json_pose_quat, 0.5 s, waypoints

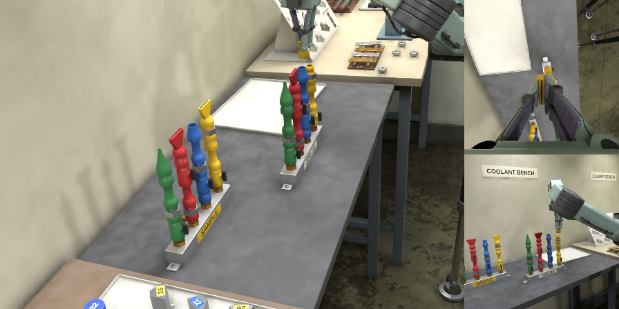R 601 52 254, 0 -1 -100, -90 43 -1, 7. Base. Camera 540 1376 717, 18 -84 -50, -98 -14 -12
{"arm": {"position": [0.601, 0.052, 0.254], "rotation": [0.001, 0.534, -0.846, 0.004], "gripper": 0.007}, "base": [0.000, 0.000, 0.000]}

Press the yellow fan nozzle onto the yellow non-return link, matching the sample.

{"arm": {"position": [0.588, 0.079, 0.250], "rotation": [0.002, 0.612, -0.791, 0.000], "gripper": 0.000}}
